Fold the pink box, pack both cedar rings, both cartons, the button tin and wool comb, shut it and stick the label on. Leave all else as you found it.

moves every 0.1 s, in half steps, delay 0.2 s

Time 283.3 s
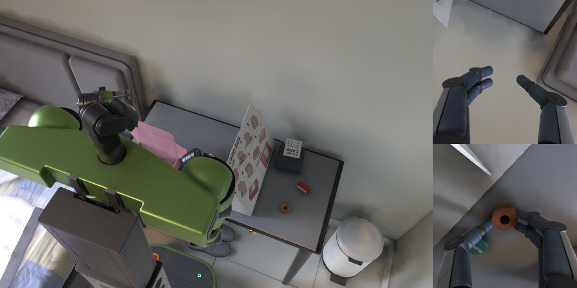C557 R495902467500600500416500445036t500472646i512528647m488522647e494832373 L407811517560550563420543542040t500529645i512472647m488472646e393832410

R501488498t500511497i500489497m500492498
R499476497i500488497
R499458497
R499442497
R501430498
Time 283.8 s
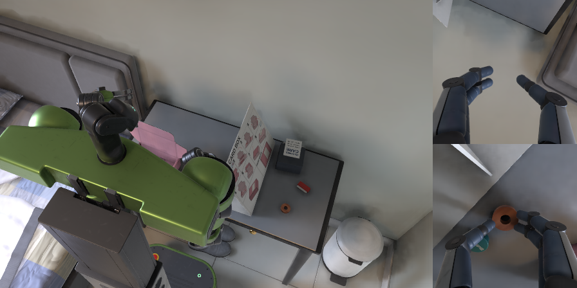C557 R495900467500600500416500445032t500475645i512527647m488522646e494832373 L407811517560550563420543542040t500529645i512472647m488472646e393832410

R501438498
R501458498
hold
hold
hold
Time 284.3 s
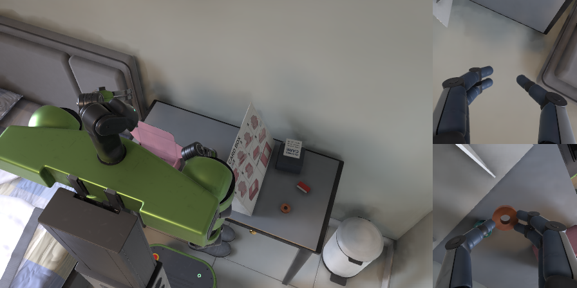C557 R495888467500600500416500445032t500475645i512527647m488522646e494832372 L407811517560550563420543542040t500529645i512472647m488472646e393832410

hold
R464478471506488501500
R425460450510474503500
R387448456511462504500
R366448483508458502500
R354454513505456503500
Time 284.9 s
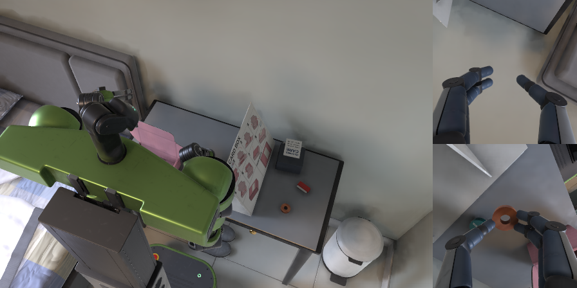C557 R490886464500600502419501441032t500475645i512527647m488522646e495832368 L407811518560550562420543542040t500529645i512472647m488472646e393832410

R347458530502458501500
R345460533501460503500
R342462529499460502500
R342468522499462502500
R343474523500464500500
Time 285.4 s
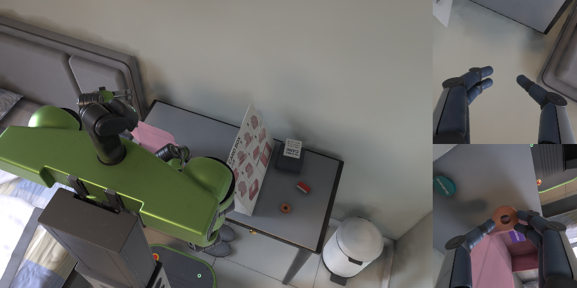C557 R462877465498600506439503421032t500475645i512527647m488522646e491832372 L407811517560550562420543542040t500529645i512472647m488472646e393832410

R358490547496474498500
R382508574493484496500
R420538579491494495500
R455560562
R483554534496500498500
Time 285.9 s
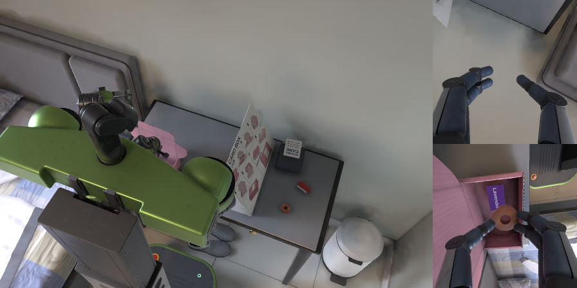C557 R434873472498600504457502410032t500475645i512527647m488522646e477827387 L407811517560550563420543542040t500529645i512472647m488472646e393832410

R497534514
hold
hold
hold
hold
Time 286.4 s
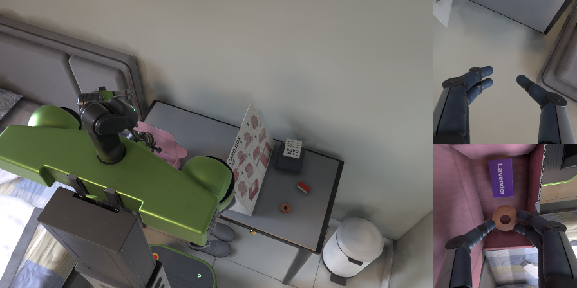C557 R426881482500600499459500409032t500475645i512527647m488522646e470822396 L407811517560550563420543542040t500529645i512472647m488472646e393832410

R501498498
R502504496
R504532497
R503566499
R504584502
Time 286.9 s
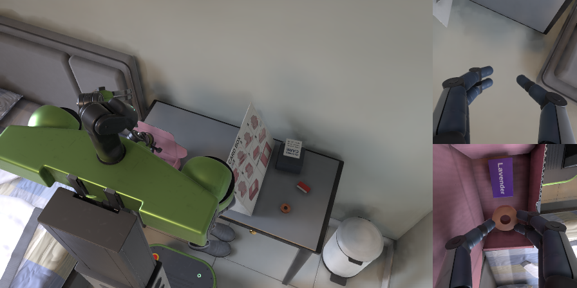C557 R426882482500600500459500409032t500475645i512527647m488522646e470822396 L407811517560550563420543542040t500529645i512472647m488472646e393832410

R502586501
R501570498
R502556496
R500534496
hold
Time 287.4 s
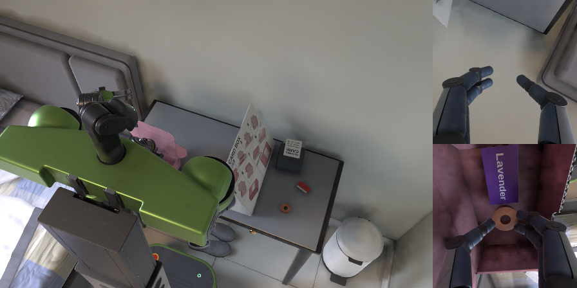C557 R427896482500600499459500409032t500475645i512527647m488522646e469821398 L407811517560550563420543542040t500529645i512472647m488472646e393832410

R501504498
hold
hold
Rt500507499i500491498m500495499
Rt500503500i500497500m500498500
Rt500499500i500501500m500501500
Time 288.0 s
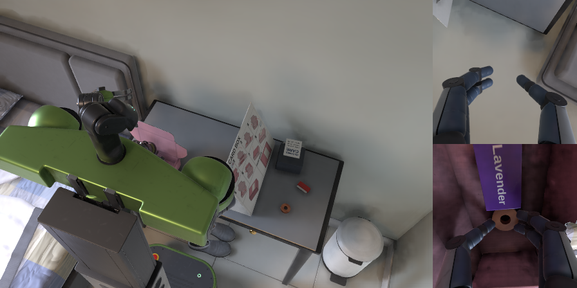C557 R427901482500600500459500409032t500475645i512527647m488522646e468820399 L407811517560550563420543542040t500529645i512472647m488472646e393832410

Rt500498500i500502500m500502500
Rt500497500i500503500m500503500
Rt500496500i500504500m500504500
Rt500495500i500504500m500508500
Ri500502500
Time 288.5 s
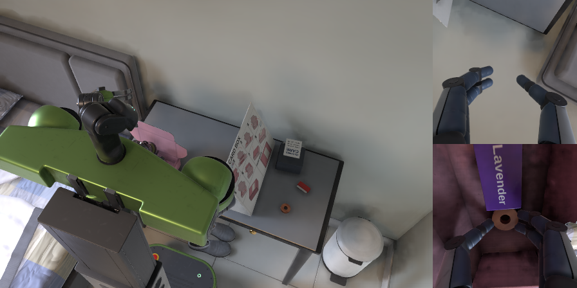C557 R427901482500600500459500409037t500473645i512529647m488524646e468820399 L407811517560550563420543542040t500529645i512472647m488472646e393832410

Rt500497500
Rt500497500
hold
hold
R501496498
R501480498
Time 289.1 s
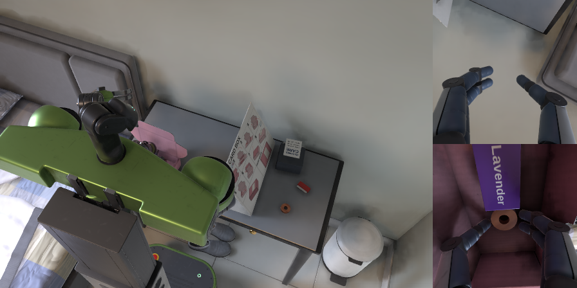C557 R427901482500600500459500409048t500467645i512532647m488531646e468820399 L407811517560550563420543542040t500529645i512472647m488472646e393832410

R501460498
R501436498
R502418496
R502404496t500501500
R502398496
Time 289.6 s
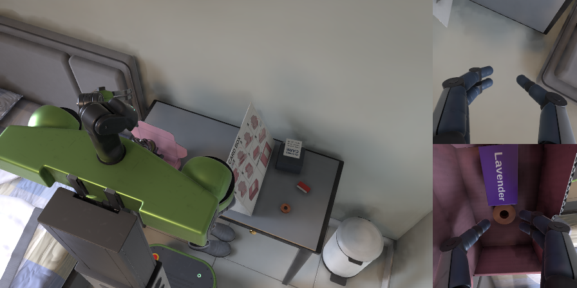C557 R427894482500600500459500409049t500466645i512532647m488532646e469821398 L407811517560550563420543542040t500529645i512472647m488472646e393832410

R499424497
R500456496
hold
R501494498
hold
